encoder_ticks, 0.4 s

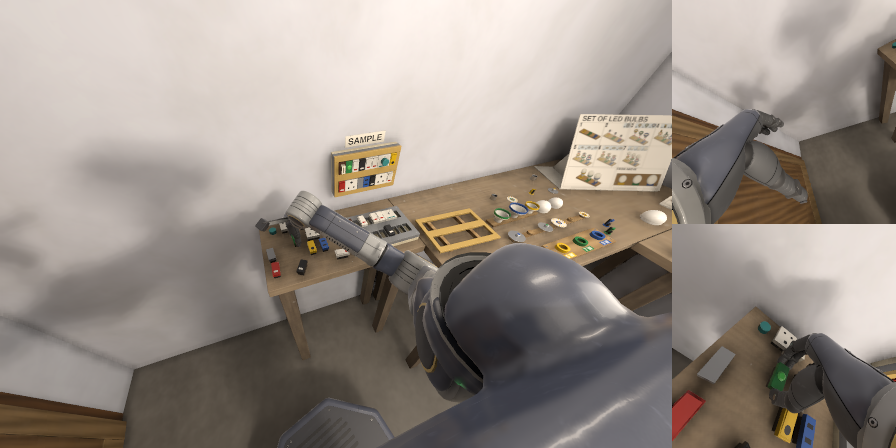R joints 40 47 -63 89 20 -80 40, 584 -219 33, 0 0 -100, 98 -20 0, 39, tips 15 19 124, 23 73 126, 6 73 125, -10 40 59, -21 39 53. L joints 83 93 -46 114 92 -97 32, 390 322 314, 0 0 -100, -100 0 0, 96, tips 15 12 123, 21 -106 124, 4 -106 125, -13 -107 122, -28 -104 102. Torso joints 522. Base. Head -35 45. Camera 100 -46 586, 58 -40 -70, -57 -82 0
2507,2587,1330,3058,2276,1138,2499,39,15,19,124,23,73,126,6,73,125,-10,40,59,-21,39,53,2992,3111,1525,3344,3092,940,2408,96,15,12,123,21,-106,124,4,-106,125,-13,-107,122,-28,-104,102,522,0,0,2048,1654,2555

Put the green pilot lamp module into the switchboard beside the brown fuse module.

2539,2634,1363,3106,2334,1079,2479,25,16,37,121,23,64,124,5,64,123,-10,41,57,-21,40,52,2992,3113,1527,3344,3093,939,2409,96,15,12,123,21,-106,124,4,-106,125,-13,-107,122,-28,-104,102,521,0,0,2048,1655,2555
